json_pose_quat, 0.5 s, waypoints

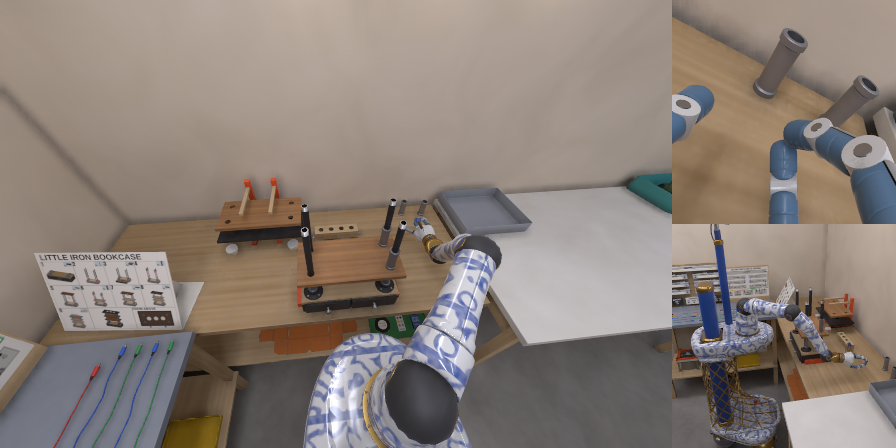R 735 -311 845, 96 -3 -27, -3 -100 -1, 33, tips 0 -56 147, 7 4 147, -8 4 147. Base. Head -6 46. Camera 20 144 1608, 70 -7 -72, -10 -100 0
{"arm": {"position": [0.735, -0.311, 0.845], "rotation": [0.007, 0.798, -0.015, 0.602], "gripper": 0.033, "thumb": [0.000, -0.056, 0.147], "index": [0.007, 0.004, 0.147], "middle": [-0.008, 0.004, 0.147]}, "base": [0.000, 0.000, 0.000], "head": [-0.100, 0.797]}

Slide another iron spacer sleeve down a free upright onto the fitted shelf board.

{"arm": {"position": [0.736, -0.311, 0.845], "rotation": [0.006, 0.799, -0.013, 0.602], "thumb": [0.000, -0.057, 0.147], "index": [0.007, 0.004, 0.146], "middle": [-0.007, 0.004, 0.147]}, "base": [0.049, -0.079, -0.002]}
